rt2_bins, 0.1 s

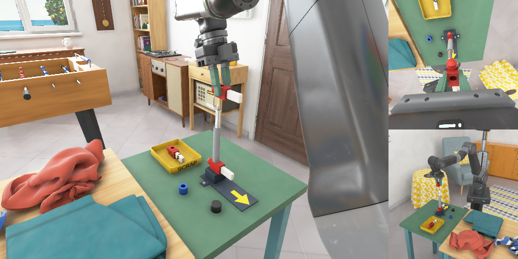R 476 -367 304, -29 11 -95, -36 -93 0, 23. Base. Camera 183 185 493, 52 -73 -44, -82 -58 -1

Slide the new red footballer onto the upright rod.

0 128 129 124 128 128 130 252 128 128 128
